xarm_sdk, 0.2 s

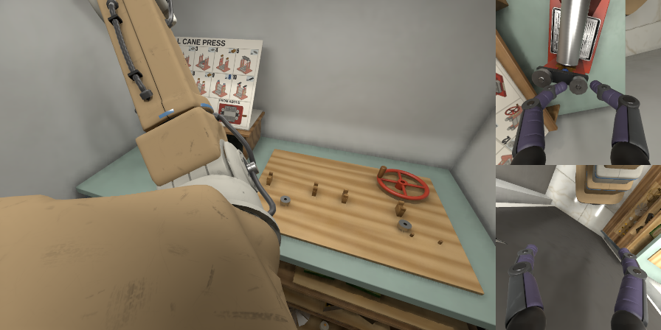R 347 -216 298, 0 0 -100, 0 100 0, 126, tips 0 -74 146, 0 74 147. L -112 725 207, 0 0 -100, -67 -74 0, 36, tips 0 27 146, 0 -26 147. Base. Head 80 36. Camera 44 88 478, 14 79 -59, 99 -17 0
right.set_servo_cartesian([346.9, -215.6, 298.0, 179.9, -0.1, 180.0])
right.set_gripper_position(850)
right.move_thumb(0.0, -74.4, 146.1)
right.move_index(0.0, 73.7, 146.7)
left.set_servo_cartesian([-111.6, 725.2, 207.2, -180.0, 0.0, -42.1])
left.set_gripper_position(241)
left.move_thumb(0.0, 26.7, 146.1)
left.move_index(0.0, -25.7, 146.6)
base.move(0.0, 0.0, 0.0)
head.move(80.2, 36.2)

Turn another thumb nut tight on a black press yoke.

right.set_servo_cartesian([346.9, -215.5, 298.0, 180.0, -0.1, 180.0])
left.set_servo_cartesian([-111.0, 724.4, 207.0, -180.0, 0.1, -14.2])
left.set_gripper_position(242)
left.move_thumb(0.0, 26.4, 146.1)
left.move_index(0.0, -25.5, 146.6)
base.move(0.3, 0.1, 0.0)
